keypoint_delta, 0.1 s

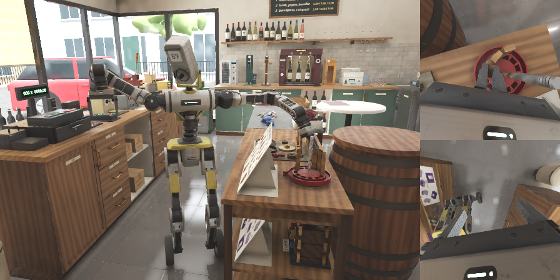R -526 270 1416, 0 100 0, -98 0 -18, 110. L 551 485 1476, 39 85 -35, -67 0 -75, 11. Base. Camera 645, -1 28 96, 100 2 0

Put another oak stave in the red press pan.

R500500500 L500506500507500508493500492 B500500500
